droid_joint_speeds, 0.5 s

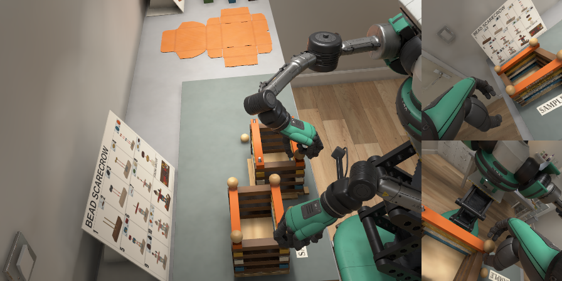R joints 104 -9 -87 47 127 -113 -112, 436 95 1013, -1 0 -100, -100 5 1, 36, tips 15 21 125, 24 73 126, 6 72 125, -10 40 66, -21 40 59. L joints 140 89 -115 111 83 -71 24, 490 398 1049, 0 -1 -100, -100 1 0, 44, tips 15 -17 125, 24 -76 125, 6 -77 125, -10 -40 66, -22 -39 59. Torso joints 225. Base. Camera 624 979 1886, 4 -74 -67, -100 3 -10

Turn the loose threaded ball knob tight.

[-0.01, 0.03, 0.01, 0.03, 0.01, 0.03, 0.05, 0.75, 0.000, 0.012, 0.000, 0.000, -0.014, 0.000, 0.000, -0.012, 0.000, 0.000, 0.000, 0.000, 0.000, 0.000, 0.000, 0.00, 0.00, 0.00, 0.00, 0.00, 0.00, 0.00, 0.54, 0.000, 0.000, 0.000, 0.000, 0.000, 0.000, 0.000, 0.000, 0.000, 0.000, 0.000, 0.000, 0.000, 0.000, 0.000, 0.000, 0.000, 0.000, 0.000]
